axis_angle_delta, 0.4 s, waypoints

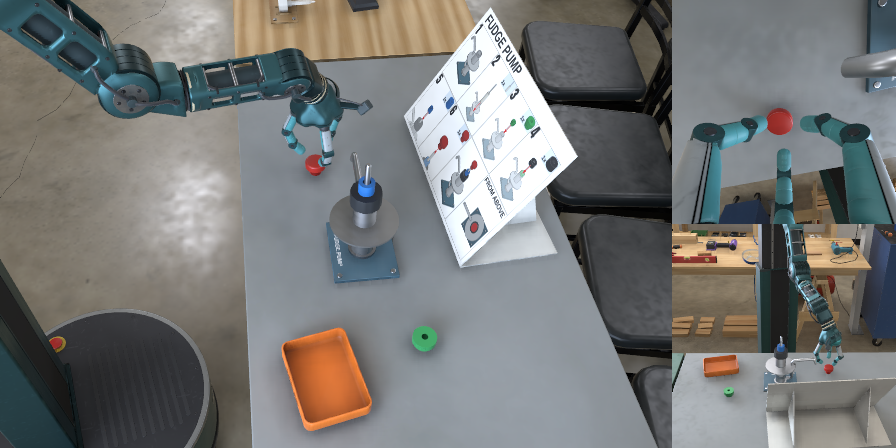R 578 28 871, 1 0 -100, -86 -51 0, 45, tips 0 -31 151, 26 15 151, -27 16 152. Base. Camera 232 -889 1817, 25 59 -77, 93 -37 2

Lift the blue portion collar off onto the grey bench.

position: 0.2 -10.4 12.8; rotation: 0.00 0.02 -1.00 11.4; gripper: 5.1; thumb: 0.0 -0.3 0.1; index: 0.2 0.2 0.1; middle: -0.2 0.2 0.1
base: 0.0 0.0 0.0
